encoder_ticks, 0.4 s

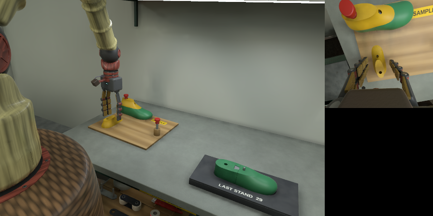R joints -36 43 30 69 0 39 34, 575 398 54, 0 0 -100, 3 -100 0, 70. Torso joints 350. Camera -13 -398 495, 70 60 -38, 66 -75 4
1637,2534,2389,2829,2049,2487,2436,70,350

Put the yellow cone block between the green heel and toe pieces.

1637,2553,2391,2818,2046,2477,2438,37,350
